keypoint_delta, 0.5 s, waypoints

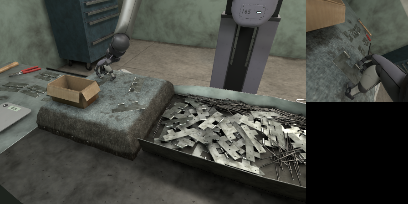R -218 417 829, 0 100 0, -86 0 50, 38, tips 12 5 95, 12 74 96, 5 36 62, -8 34 56. Camera 518, 0 55 84, 100 0 0

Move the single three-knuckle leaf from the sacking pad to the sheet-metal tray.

R499509501494499504509500495t502508495i501497497m500500500r500501500
